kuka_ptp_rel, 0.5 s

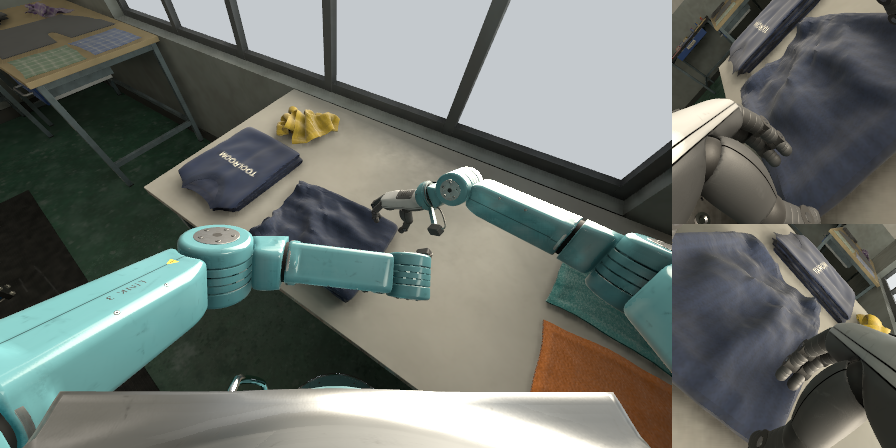R joints 56 36 -70 78 76 -43 -26, 531 -143 814, 1 2 -100, 54 84 2, 55, tips 15 12 124, 21 81 125, 4 82 125. L joints 59 -9 -98 80 32 -114 142, 373 -36 814, 1 1 -100, -62 -78 -2, 55, tips 15 -12 125, 21 -82 126, 4 -81 126. Torso joints 337. Base. Head 0 55. Camera 130 0 1382, 57 0 -82, 0 -100 0

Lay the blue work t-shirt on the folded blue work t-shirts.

R: PTP_REL {A1 -3.23, A2 -2.21, A3 1.04, A4 -5.93, A5 4.10, A6 5.09, A7 -7.73}
R: GRIP(46.2)
R: SET_thumb({thumb_x 0.6, thumb_y 0.4, thumb_z 0.1})
R: SET_index({index_x -0.5, index_y -1.2, index_z 0.1})
R: SET_middle({middle_x 0.1, middle_y -1.7, middle_z 0.1})
L: PTP_REL {A1 -5.36, A2 -1.97, A3 0.11, A4 -7.22, A5 -7.64, A6 1.68, A7 -2.89}
L: GRIP(49.0)
L: SET_thumb({thumb_x 0.2, thumb_y -1.2, thumb_z 0.1})
L: SET_index({index_x -0.1, index_y 3.4, index_z 0.0})
L: SET_middle({middle_x 0.1, middle_y 1.8, middle_z 0.1})
SET_torso({t1 -1.4})
